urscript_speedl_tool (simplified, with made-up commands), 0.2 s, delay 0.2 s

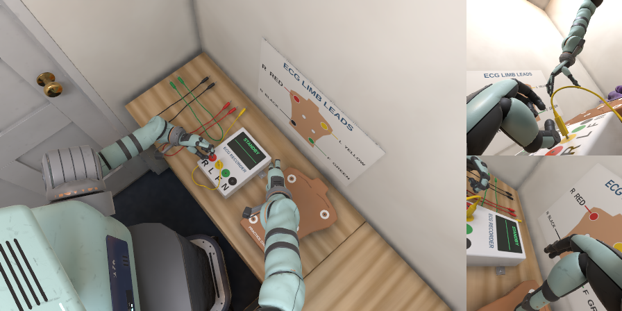R 81 904 248, 2 99 17, 10 -17 98, 81, tips 13 -10 103, 18 89 104, 3 90 105. L -102 961 345, 72 48 -49, -56 83 -1, 10, tips 15 -23 91, 14 -55 92, 6 -37 63. Base. Camera 1056, -3 94 34, 100 3 0

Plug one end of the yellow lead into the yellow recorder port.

right: speedl(in_tool([0.000, 0.000, 0.000, 0.00, 0.00, 0.00]), a=5)
right: rq_move(0)
right: set_thumb([0.000, 0.000, 0.000])
right: set_index([0.000, 0.000, 0.000])
right: set_middle([0.000, 0.000, 0.000])
left: speedl(in_tool([0.000, -0.005, -0.008, -0.16, -0.06, 1.15]), a=5)
left: rq_move(223)
left: set_thumb([0.000, 0.000, 0.000])
left: set_index([0.000, 0.000, 0.000])
left: set_middle([0.000, 0.000, 0.000])
set_base([0.000, 0.000, 0.00])
